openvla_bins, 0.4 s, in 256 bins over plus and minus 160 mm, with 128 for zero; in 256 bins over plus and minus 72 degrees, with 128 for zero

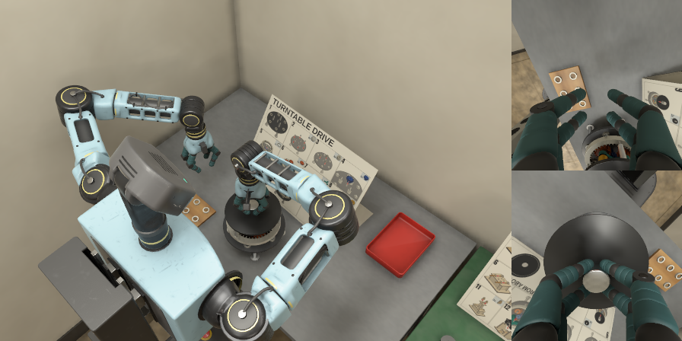R -10 103 1387, 4 62 79, -99 -5 10, 7, tips 19 -11 130, 19 12 130, -19 12 130, -19 -13 130. L -167 -26 1499, 4 62 79, 86 -43 29, 29, tips 18 22 131, 19 -23 131, -19 -22 131, -19 22 131. Base. Camera 1310, -4 -61 -79

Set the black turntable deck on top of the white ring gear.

128 131 132 128 128 128 0 128 128 128 128 128 128 128 128 128 128 127 128 128 128 128 128 128 128 65 128 128 128 128 128 128 128 128 128 128 128 128 128 128 128
